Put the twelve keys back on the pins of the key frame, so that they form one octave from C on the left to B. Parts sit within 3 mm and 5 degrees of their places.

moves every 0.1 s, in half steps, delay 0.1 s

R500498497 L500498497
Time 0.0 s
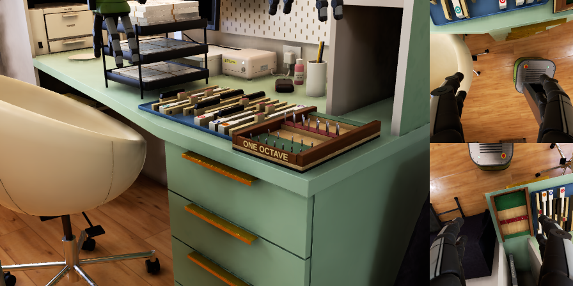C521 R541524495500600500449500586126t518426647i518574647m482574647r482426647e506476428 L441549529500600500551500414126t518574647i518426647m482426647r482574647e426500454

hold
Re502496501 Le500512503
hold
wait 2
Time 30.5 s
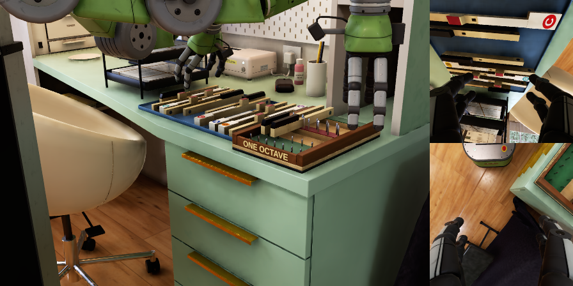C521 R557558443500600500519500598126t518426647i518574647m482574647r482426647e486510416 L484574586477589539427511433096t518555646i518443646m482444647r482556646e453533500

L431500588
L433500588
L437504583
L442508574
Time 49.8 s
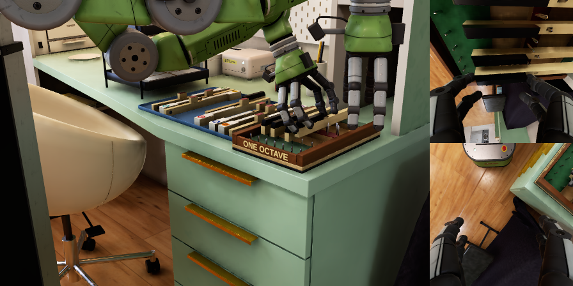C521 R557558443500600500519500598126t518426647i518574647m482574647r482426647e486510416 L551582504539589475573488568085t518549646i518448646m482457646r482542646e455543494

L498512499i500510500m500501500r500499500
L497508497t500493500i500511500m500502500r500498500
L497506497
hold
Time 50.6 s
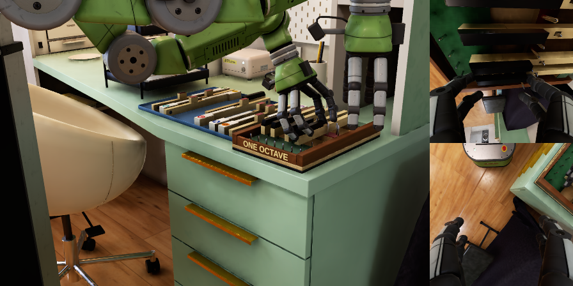C521 R557558443500600500519500598126t518426647i518574647m482574647r482426647e486510416 L551585504539589475573487568085t518549646i518448646m482458646r482541646e455544494

Lt500501500i500501500m500501500r500499500
Li500499500m500499500r500501500
Lt500502500i500499500m500498500r500502500
Lt500502500i500498500m500497500r500503500
Lt500503500i500497500m500497500r500503500
Lt500507500i500492500m500488500r500513500
Lt500504500i500495500
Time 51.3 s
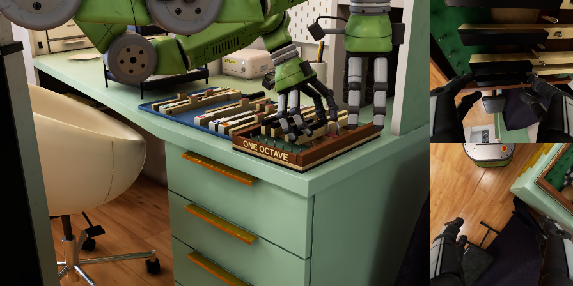C521 R557558443500600500519500598126t518426647i518574647m482574647r482426647e486510416 L551585504539589475573487568091t518552646i518446646m482455646r482543646e455544494

Li500499500
Li500503500
hold
hold
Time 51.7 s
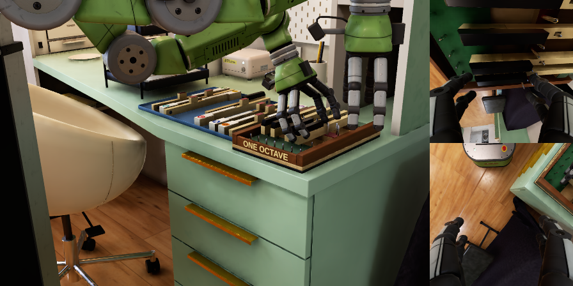C521 R557558443500600500519500598126t518426647i518574647m482574647r482426647e486510416 L551585504539589475573487568097t518556646i518443646m482445646r482555646e454544494

L498494499
L498486499
L497474500
L497458503
L494452521499486502500
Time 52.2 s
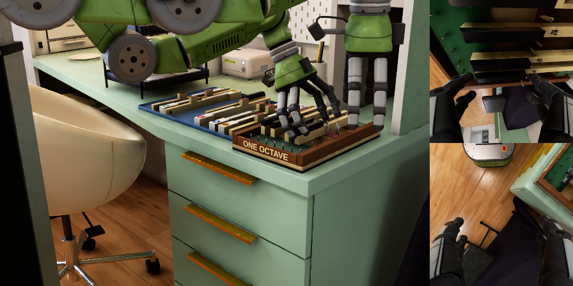C521 R557558443500600500519500598126t518426647i518574647m482574647r482426647e486510416 L551583504539589475573487568097t518556646i518444646m482445646r482555646e455543494

L484456549500462503500
L476470571502444507500
L474484577504434511500
L476494576503432515500
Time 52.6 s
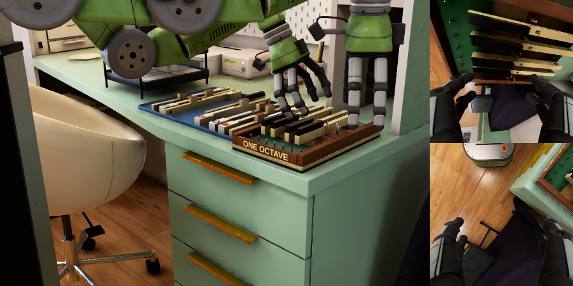C521 R557558443500600500519500598126t518426647i518574647m482574647r482426647e486510416 L548574513542590485555489583097t518556646i518444646m482445646r482555646e454541494

L479498573502432517500
L480500572501432521500
L481498570498434522500
L481496570495434519500
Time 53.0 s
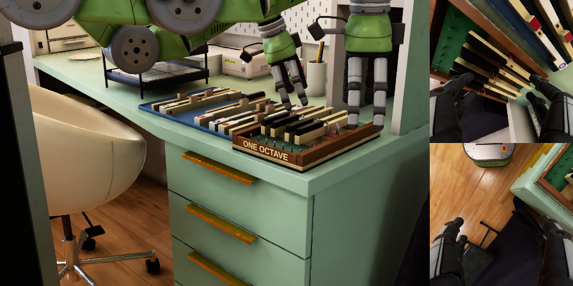C521 R557558443500600500519500598126t518426647i518574647m482574647r482426647e486510416 L543574530533594504510492599097t518556646i518444646m482445646r482555646e456539496

L481496567493432518500
L480498566493432515500
L478498568494432511500
L480496569496430505500
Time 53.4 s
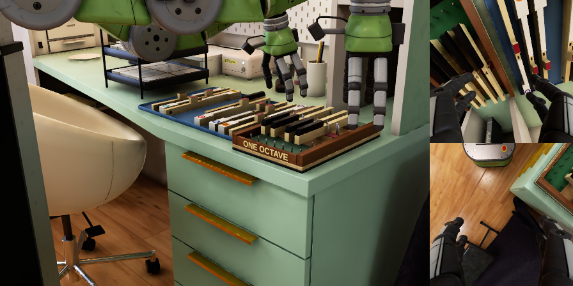C521 R557558443500600500519500598126t518426647i518574647m482574647r482426647e486510416 L539574545516598511463496593097t518556646i518444646m482445646r482555646e464534501

L481496567499430502500
L480498566504430498500
L477498566510432498500
L480498566515432497500
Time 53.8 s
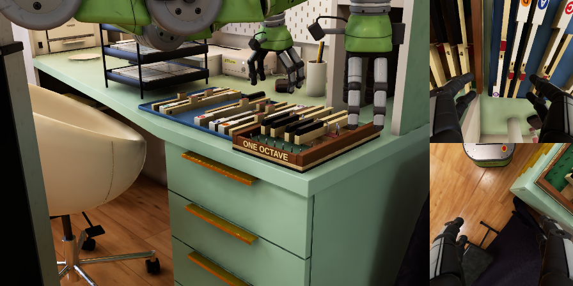C521 R557558443500600500519500598126t518426647i518574647m482574647r482426647e486510416 L535574560507599515422496562097t518556646i518444646m482445646r482555646e469530507

L480498566518432497500
L481498564521432499500
L481498567522434502500
L481498570522434505500
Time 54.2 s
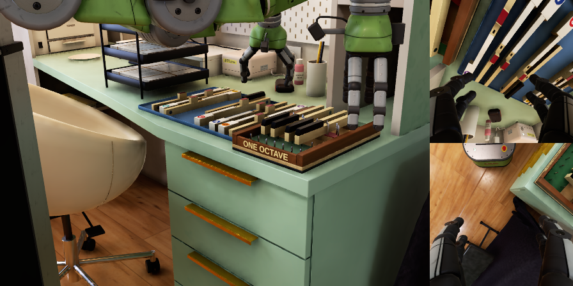C521 R557558443500600500519500598126t518426647i518574647m482574647r482426647e486510416 L531574574497596528402493517097t518556646i518444646m482445646r482555646e472529511

L482498573522434505500
L480500574518434507500
L479506576514436509500
L480512569511444506500
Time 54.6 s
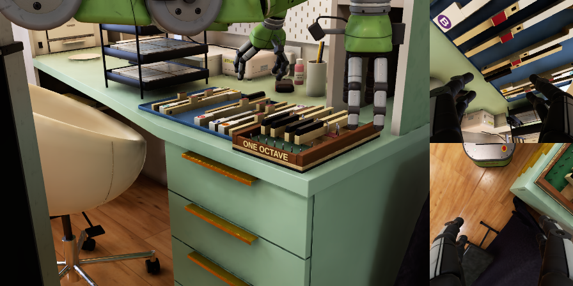C521 R557558443500600500519500598126t518426647i518574647m482574647r482426647e486510416 L526574590477591535406489467097t518556646i518444646m482445646r482555646e481524520

L485522553506454502500
L489524532503468500500
L494520513500484500500
L496514502500494500500
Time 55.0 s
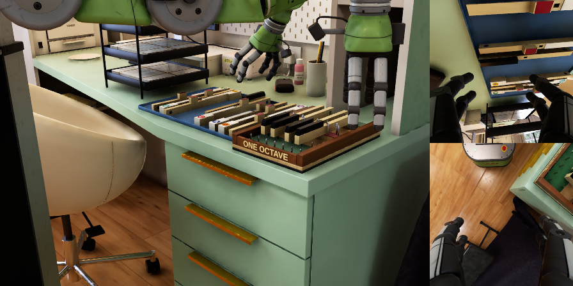C521 R557558443500600500519500598126t518426647i518574647m482574647r482426647e486510416 L523579602463588528424488436097t518556646i518444646m482445646r482555646e490516532

hold
L498498499501500498500
hold
hold
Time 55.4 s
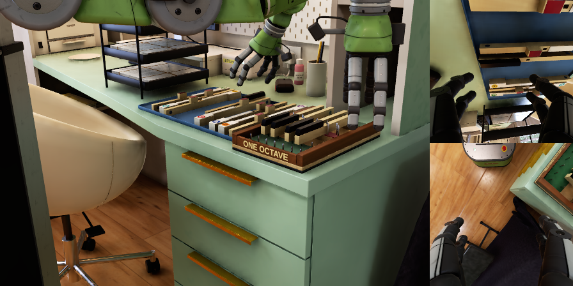C521 R557558443500600500519500598126t518426647i518574647m482574647r482426647e486510416 L523581603462588527426488434097t518556646i518444646m482445646r482555646e490515533

L497512497t500501500i500499500m500498500r500502500
L497526497
L497534497
L498530499
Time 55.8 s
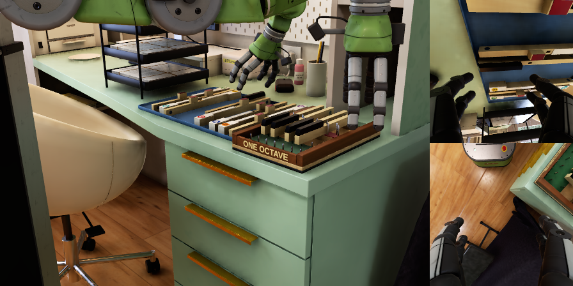C521 R557558443500600500519500598126t518426647i518574647m482574647r482426647e486510416 L523585603462588527426488434098t518557646i518443646m482443646r482557646e491516533

L498526499
L498520499
L497514497
L497508497
